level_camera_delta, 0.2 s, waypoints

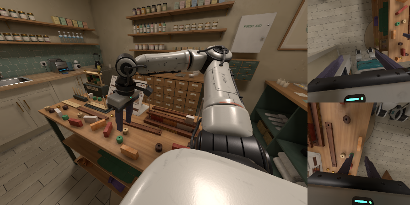R -132 305 356, -18 98 8, -42 0 -91, 47. L -300 32 -33, 0 100 0, 45 0 89, 128. Base. Head -63 29. Camera 523, 0 48 88, 100 0 0

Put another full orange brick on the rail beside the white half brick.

R500500500 L501500500
